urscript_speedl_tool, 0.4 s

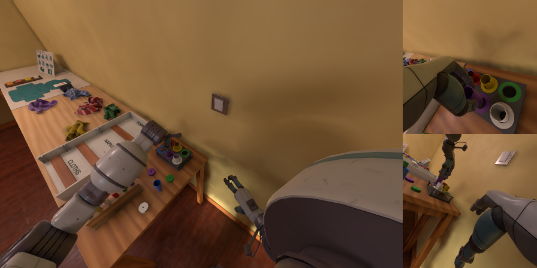R 151 669 261, -21 82 54, -30 -58 76, 119, tips 21 -14 152, 30 130 154, 6 130 154. L -201 611 519, 1 100 0, 24 -1 -97, 27, tips 22 -33 153, 34 -80 154, 9 -82 154. Camera 742, 0 70 71, 100 0 0

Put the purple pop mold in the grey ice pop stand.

speedl(in_tool([0.000, 0.000, 0.000, 0.00, 0.00, 0.00]), a=5) # right
rq_move(0) # right
set_thumb([0.000, 0.000, 0.000]) # right
set_index([0.000, 0.000, 0.000]) # right
set_middle([0.000, 0.000, 0.000]) # right
speedl(in_tool([-0.001, 0.000, 0.090, -0.01, 0.01, 0.00]), a=5) # left
rq_move(229) # left
set_thumb([0.000, 0.000, 0.000]) # left
set_index([0.000, 0.000, 0.000]) # left
set_middle([0.000, 0.000, 0.000]) # left
